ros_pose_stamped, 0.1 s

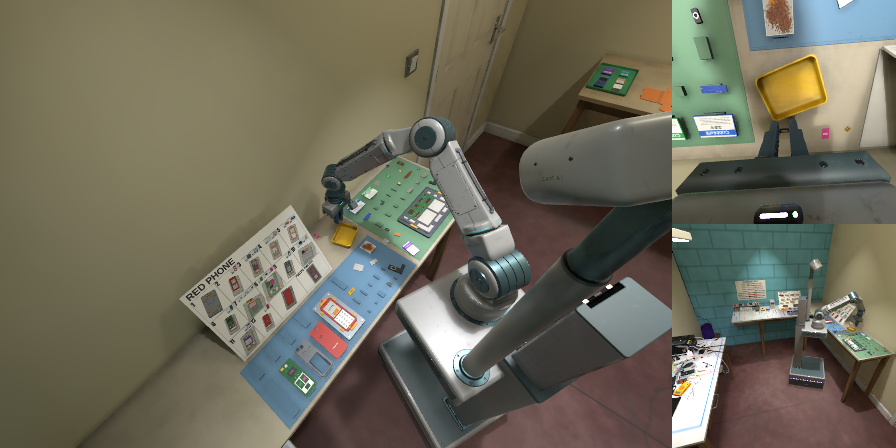R 576 217 68, 0 0 -100, -42 91 0, 14. Base. Camera -122 480 985, 58 -21 -79, -43 -90 -8
pose: {position: {x: 0.5757, y: 0.2166, z: 0.0685}, orientation: {x: -0.214, y: 0.977, z: 0.000, w: 0.001}}
gripper: {position: 0.0136}
base: {forward: 0.0000, left: 0.0000, turn_left: 0.000}

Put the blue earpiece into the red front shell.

pose: {position: {x: 0.5195, y: 0.2422, z: 0.0693}, orientation: {x: -0.213, y: 0.977, z: 0.000, w: -0.004}}
gripper: {position: 0.0117}
base: {forward: 0.0001, left: 0.0000, turn_left: 0.000}
